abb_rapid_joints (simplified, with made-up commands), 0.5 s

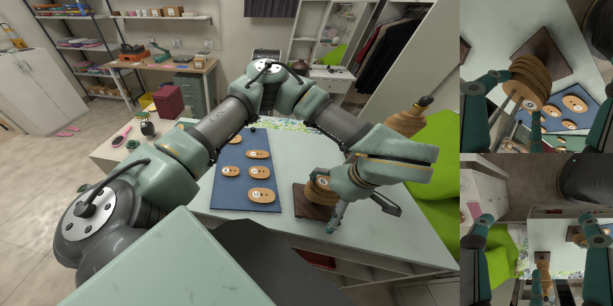R joints 143 44 -117 72 -119 148 55, 465 -369 431, 0 0 -100, 0 100 0, 142, tips 0 -82 147, 71 41 147, -71 41 147. L joints 102 9 -100 108 -132 108 -94, 471 1 132, 30 14 -95, -88 -35 -33, 130, tips 0 112 126, 46 -28 146, -46 -27 147. Torso joints 309. Base. Head 43 45. Camera 85 53 547, 51 48 -71, 68 -73 0
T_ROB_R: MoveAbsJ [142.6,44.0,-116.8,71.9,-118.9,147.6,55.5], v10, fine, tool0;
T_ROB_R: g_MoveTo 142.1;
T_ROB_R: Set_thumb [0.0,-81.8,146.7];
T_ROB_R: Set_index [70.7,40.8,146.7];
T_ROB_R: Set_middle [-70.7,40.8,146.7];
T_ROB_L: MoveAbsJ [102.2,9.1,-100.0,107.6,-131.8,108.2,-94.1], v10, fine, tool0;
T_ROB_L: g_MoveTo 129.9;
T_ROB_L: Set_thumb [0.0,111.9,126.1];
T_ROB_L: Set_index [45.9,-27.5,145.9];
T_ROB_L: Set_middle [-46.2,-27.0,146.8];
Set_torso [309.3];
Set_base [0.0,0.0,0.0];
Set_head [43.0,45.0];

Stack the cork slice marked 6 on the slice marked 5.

T_ROB_L: MoveAbsJ [102.3,9.1,-99.9,107.5,-131.7,108.2,-94.2], v10, fine, tool0;
T_ROB_L: g_MoveTo 142.1;
T_ROB_L: Set_thumb [0.0,111.8,126.1];
T_ROB_L: Set_index [64.5,-37.4,144.4];
T_ROB_L: Set_middle [-64.7,-36.9,145.3];
